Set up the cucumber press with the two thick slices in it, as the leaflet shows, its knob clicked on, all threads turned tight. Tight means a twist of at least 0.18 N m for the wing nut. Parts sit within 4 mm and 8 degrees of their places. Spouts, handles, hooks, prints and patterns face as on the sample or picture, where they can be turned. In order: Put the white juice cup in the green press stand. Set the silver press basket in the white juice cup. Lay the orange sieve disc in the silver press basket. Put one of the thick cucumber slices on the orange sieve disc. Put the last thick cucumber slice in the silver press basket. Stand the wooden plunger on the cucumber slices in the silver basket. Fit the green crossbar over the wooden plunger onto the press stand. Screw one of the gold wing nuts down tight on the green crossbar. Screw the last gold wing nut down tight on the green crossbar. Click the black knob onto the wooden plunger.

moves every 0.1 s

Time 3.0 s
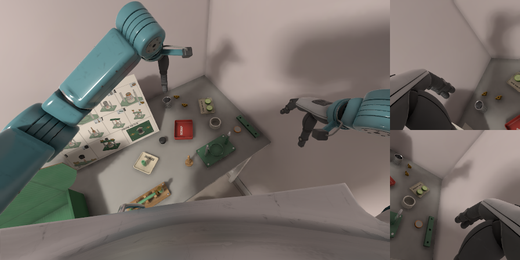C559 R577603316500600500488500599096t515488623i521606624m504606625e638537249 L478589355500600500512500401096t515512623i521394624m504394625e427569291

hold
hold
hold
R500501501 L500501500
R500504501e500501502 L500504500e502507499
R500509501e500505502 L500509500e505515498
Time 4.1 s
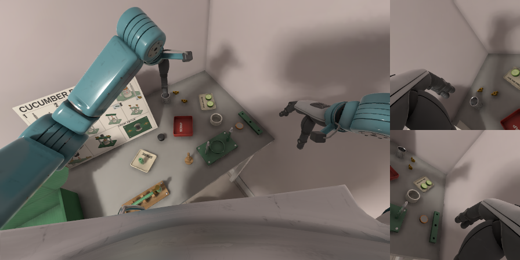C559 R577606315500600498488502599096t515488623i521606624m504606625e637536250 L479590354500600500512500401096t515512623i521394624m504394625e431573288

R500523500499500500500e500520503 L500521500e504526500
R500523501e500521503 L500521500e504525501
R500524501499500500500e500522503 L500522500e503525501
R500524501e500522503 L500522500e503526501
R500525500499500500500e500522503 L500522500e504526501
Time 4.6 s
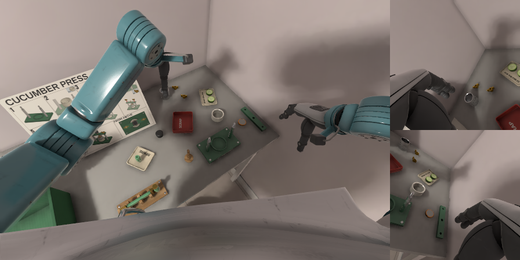C559 R577607314500600497488503599096t515488623i521606624m504606625e638535249 L479590352500600500512500401096t515512623i521394624m504394625e432576286

R500523500499500500500e500522503 L500520500e504525502
R500524501499500500500e499522504 L500521501e504526501
R500525501498500500500e499522505 L500522500e504526501
R500524502e499522505 L500521500e503525501
R500523501499500500500e500521504 L500519500e503524502
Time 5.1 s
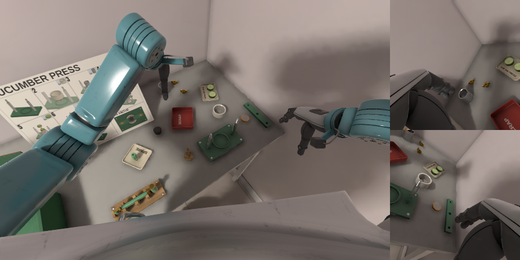C559 R578609312500600494488506599096t515488623i521606624m504606625e638536249 L479590349500600500512500401096t515512623i521394624m504394625e435578284

R500524500499500500500e499521504 L500520500e504525502
R500525500498500499500e499522505 L500522500e504527501
R500525501e499522505 L500521500e505527501
R499521501499500500500e500521503 L500517500e506525503
R500514501e500518500 L501511499e507521504
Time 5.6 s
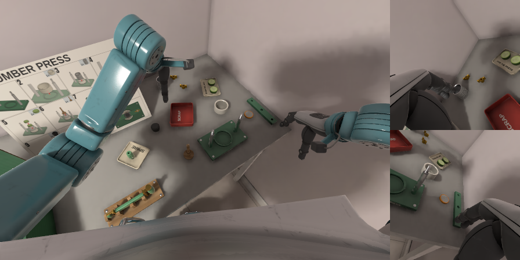C559 R578609309501600492488508599096t515488623i521606624m504606625e638535248 L480589346500600500512500401096t515512623i521394624m504394625e437581281

R500507500e500511499 Le507513502
R500502500
hold
hold
hold
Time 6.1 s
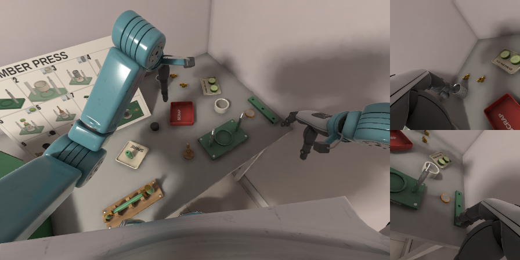C559 R578608308501600492488508599096t515488623i521606624m504606625e638536247 L480588345500600500512500401096t515512623i521394624m504394625e439582281

hold
R502498502500499500500t500504501i500497501m500496500 L499490501501501500500e495493504
R503494504500497500500t500509501i500491501m500491500 L498478503503502500500e488484511
R505490506501495500500t500511501i500489501m500488500 L497464504507504501500e480474517
R506488508502493500500t500506500i500490500m500489500 L496455505509505501500e474466519
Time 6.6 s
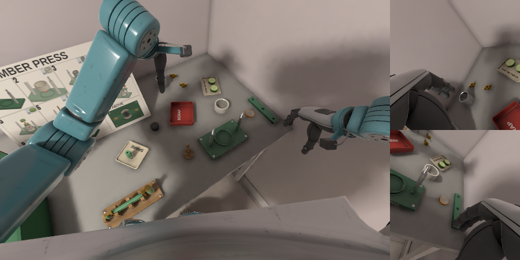C559 R579606310501600493484508598086t515497624i521596626m504598625e638536245 L479579347499600505509505401096t515512623i521394624m504394625e434576285

R508485509503491501500t500505500i500496500m500495500 L496448505511506501500e471459518
R508484509503490501500t500505500m500499500 L496447505513507500500e472458515
R509484510503490501500t500518501i500490501m500495500 L496447505513508500500e478466510
R508484510502490501500t500504500i500498500m500498500 L496447505513508499500e487473507
R508485509502491501500t500512500i500492500m500494500 L496446506513507499500
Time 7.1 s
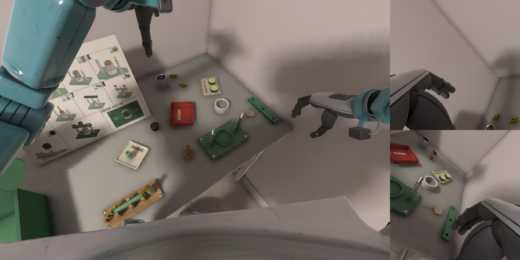C559 R584597315500600498465502594064t515509625i521588626m504590625e638536239 L477548350502595530495530405096t515512623i521394624m504394625e422557292

R507488507502493500500t500493499i500504499m500501500 L495446506512507499500
R505491505501495500500 L495446506510506499500
R503494504501497500500 L495447507508504499500
Rt500496500 L496447508505502500500e503464507
L496446507e501453505
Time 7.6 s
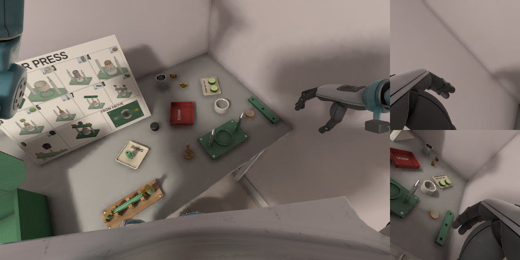C559 R586593318500600500459500591072t515503624i521591625m504590625e638535238 L475519355505590543488543411096t515512623i521394624m504394625e422542296

R500500500 L496445507e502449502
L496446507e502447498
L497449507e503451495
Re500501500 L496452507e503454492
L497463505e503465492
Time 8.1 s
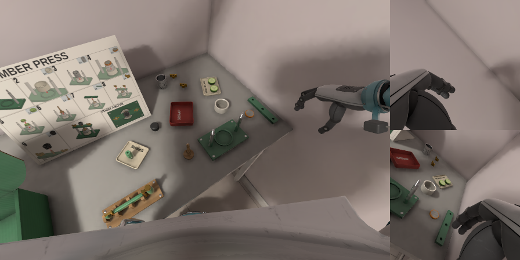C559 R586594318500600500459500591073t515503624i521591625m504590625e638536238 L472492358505590543488543410096t515512623i521394624m504394625e423515295

L498475503e502475493
L499488502e501488496
Le500497499
hold
hold
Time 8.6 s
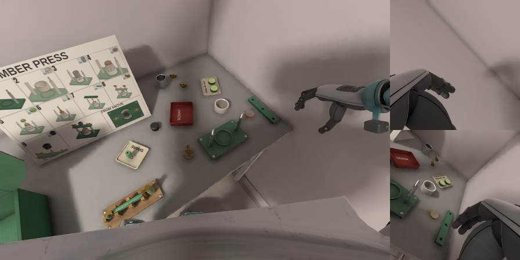C559 R586594318500600500459500591073t515503624i521591625m504590625e638536238 L472487359505590543488543411096t515512623i521394624m504394625e424508293

hold
B500501504
B500504515
B499509531
B498514546
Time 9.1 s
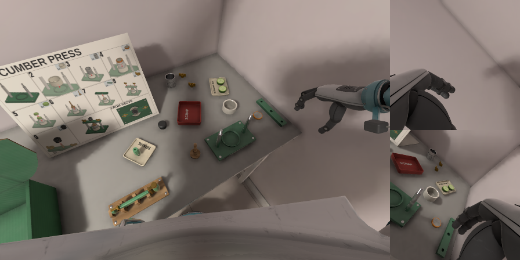C559 R585594318500600500459500591073t515503624i521591625m504590625e639536235 L472488359505590543488543411096t515512623i521394624m504394625e426509294

B497517557
B497519564
B497519567
B497519565
B497517559
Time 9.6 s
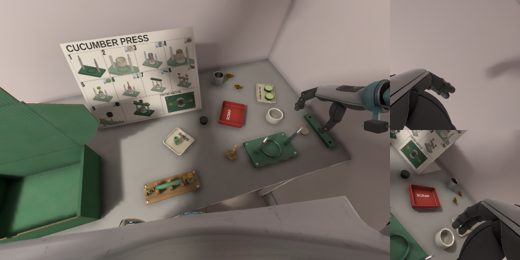C559 R586594318500600500459500591073t515503624i521591625m504590625e638536238 L472488359505590543488543411096t515512623i521394624m504394625e424509293

B497514550
B498510537
L502500500500500500500 B499506521
hold
hold
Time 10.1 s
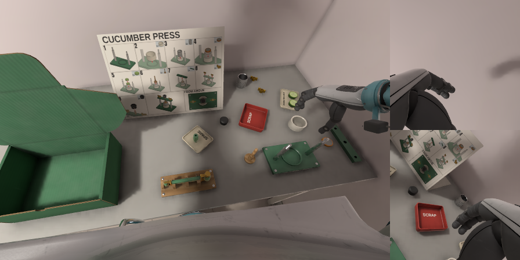C559 R586594318500600500459500591073t515503624i521591625m504590625e639536238 L472488359506590543489543411096t515512623i521394624m504394625e424509293

hold
hold
hold
hold
hold
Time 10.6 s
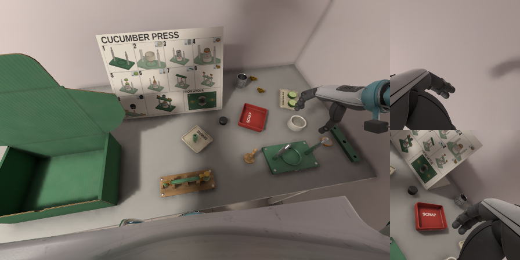C559 R586594318500600500459500591073t515503624i521591625m504590625e638536238 L472488359505590543489543411096t515512623i521394624m504394625e424509293

R505506505500502500500
R509513512500504500500
R515522520500507500500
R521528526500510500500
R524532529500513500500
